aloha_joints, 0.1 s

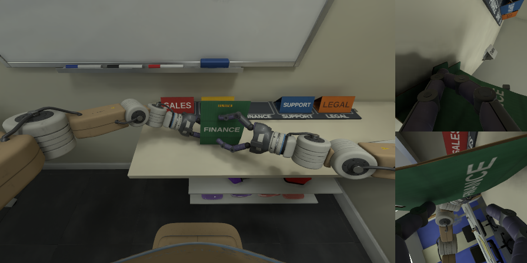R joints 77 57 -109 125 13 -10 -92, 418 -78 881, 49 84 -23, -44 1 -90, 66, tips 0 -41 146, 0 41 147. L joints 75 15 -95 67 -21 29 -102, 469 -72 801, -1 -92 -40, 33 -38 86, 0, tips 0 -17 141, 0 -25 158. Torso joints 378. Base. Head 0 50. Camera 110 -1 1242, 64 0 -77, 0 -100 0
[1.311, 0.269, -1.649, 1.166, -0.360, 0.513, -1.779, 0.00, 0.000, -0.017, 0.141, 0.000, -0.025, 0.158, 1.344, 0.993, -1.903, 2.188, 0.226, -0.178, -1.606, 0.52, 0.000, -0.041, 0.146, 0.000, 0.041, 0.147, 0.378, 0.000, 0.000, 0.000, -0.002, 0.874]

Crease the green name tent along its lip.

[1.306, 0.265, -1.657, 1.160, -0.363, 0.507, -1.783, 0.00, 0.000, -0.033, 0.127, 0.000, -0.018, 0.158, 1.430, 0.939, -1.916, 2.065, 0.164, -0.106, -1.448, 0.53, 0.000, -0.043, 0.145, 0.000, 0.040, 0.147, 0.377, 0.000, 0.000, 0.000, -0.003, 0.874]
